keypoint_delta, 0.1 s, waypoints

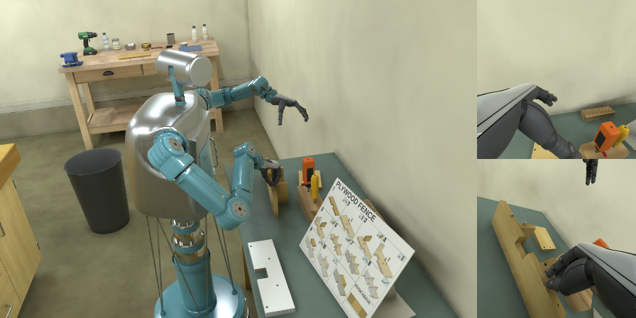R 68 928 1494, 8 100 3, 88 -9 46, 0, tips 15 39 125, 24 55 126, 6 51 125. L 178 735 1680, 17 70 -69, -97 1 -22, 96, tips 15 12 123, 24 -106 124, 6 -106 125. Base. Camera 1055, -4 47 88, 100 8 0

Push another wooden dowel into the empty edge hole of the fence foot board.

R500500500496500497504499502t500497500i500504500m500504500 L501500499497500503498500500t501500501i500500500m500500500 B500500500
